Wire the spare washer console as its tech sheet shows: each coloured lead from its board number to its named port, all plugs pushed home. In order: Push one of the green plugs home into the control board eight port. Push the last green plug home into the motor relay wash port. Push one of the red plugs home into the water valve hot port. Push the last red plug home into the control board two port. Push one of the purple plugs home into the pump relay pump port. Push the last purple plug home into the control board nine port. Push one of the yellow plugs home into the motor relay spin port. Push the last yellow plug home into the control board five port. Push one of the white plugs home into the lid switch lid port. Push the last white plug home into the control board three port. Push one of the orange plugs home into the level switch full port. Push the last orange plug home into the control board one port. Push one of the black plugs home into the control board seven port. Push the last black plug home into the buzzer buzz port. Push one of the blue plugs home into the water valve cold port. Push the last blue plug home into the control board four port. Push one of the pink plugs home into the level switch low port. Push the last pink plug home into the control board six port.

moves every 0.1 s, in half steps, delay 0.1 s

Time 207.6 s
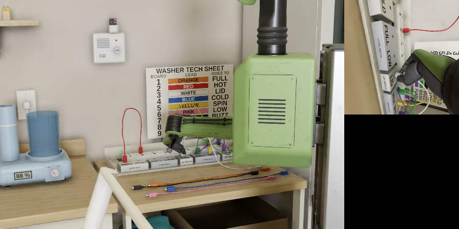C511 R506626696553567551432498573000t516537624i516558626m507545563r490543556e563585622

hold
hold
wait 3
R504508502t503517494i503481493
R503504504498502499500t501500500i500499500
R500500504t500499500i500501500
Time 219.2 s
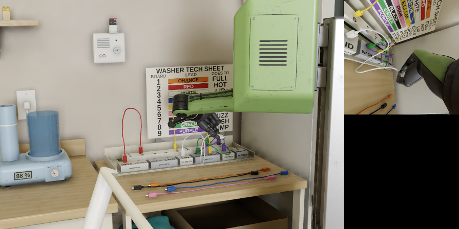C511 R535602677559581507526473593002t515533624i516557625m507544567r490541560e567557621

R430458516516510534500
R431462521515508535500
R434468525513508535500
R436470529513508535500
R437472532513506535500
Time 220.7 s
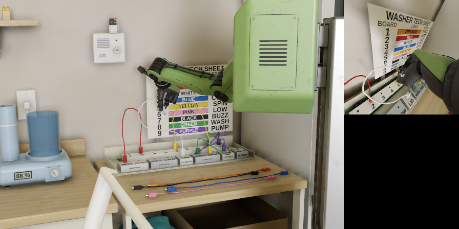C511 R486581706473591533564491576002t515534624i516557625m507545563r490543556e540551624

R465476547512504536500
R473480540510504528500
R484484530506504522500
R492490514505502512500t501509497i501492497
Rt501506498i501495498
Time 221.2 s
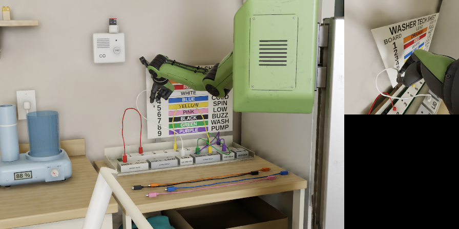C511 R479576716455580540567501574002t515534624i516557625m507545563r490543556e536547624

Rt501504499i500496499m500499502r500499501
Rr500499502
R500500500m500499503
R500504500r500499502
R500514500e498514499
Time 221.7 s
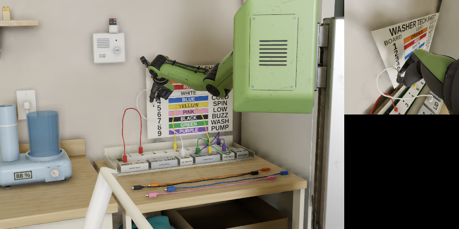C511 R479576716455580541567500574002t515533624i516558625m507544566r490542558e536547624

R499532497e500532500
R498546499e498544499
R498554499e498548499
R500554500e498548499
R500548500e500546500
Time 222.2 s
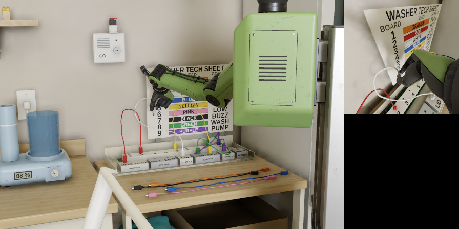C511 R479588716455580540567501574002t515533624i516558625m507544566r490541559e536558624

R500544500e500544500
R500538500e499542502
R500526500e499534502
hold
hold
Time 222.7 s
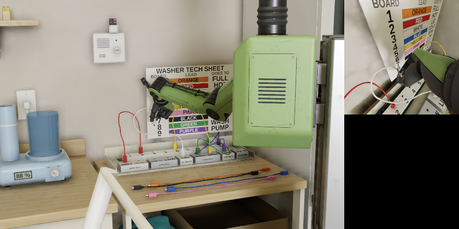C511 R479596716455580540567500574002t515533624i516558625m507544566r490541559e536567624

hold
hold
hold
R500522500498498499500
R500546500498496499500
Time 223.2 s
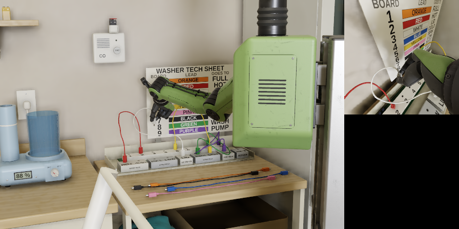C511 R479597716455580540567500574002t515533624i516558625m507544566r490541559e536567624

R500574500500490500500
R502588501500488500500
R503582499500488500500
R502560496500490500500
R501530498
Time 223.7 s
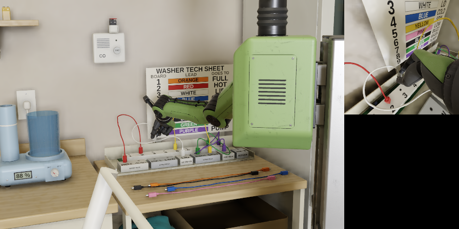C511 R480616716452580536560500580002t515533624i516558625m507544566r490541559e536572621

R501512498
hold
hold
hold
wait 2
R496508491504496502500
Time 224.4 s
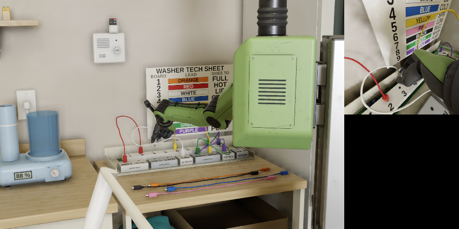C511 R480618715452580535559500580002t515533624i516558625m507544566r490541559e536573621

R491518484506494506500
R489524483504492505500
R491520488
R495516493500496500500
R497512496500496500500
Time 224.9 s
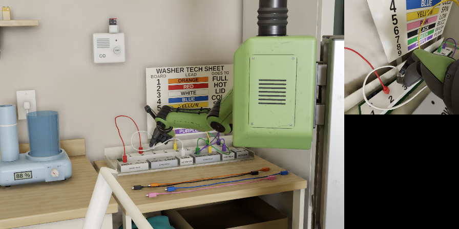C511 R478622712448578535555500583002t515533624i516558625m507544566r490541559e538576620

R500510500
R502508501
hold
Rt499505499i501495498
Rt499506499i501493498
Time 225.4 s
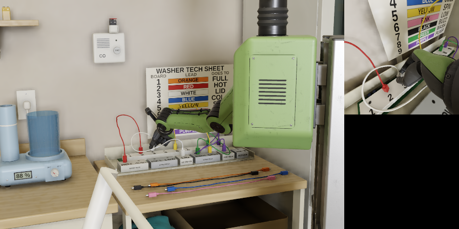C511 R478624712447578534554500584002t516533624i516557625m507544566r490541559e538576619

Rt499508498m500500499r500501499
Rt499509497i501492497m500501498r500501498
R500506500t501517494i503484493m500501499r500501499
R501510498500498500500t502528488i505473486
R499514497t503533485i506469483m500500499r500500499
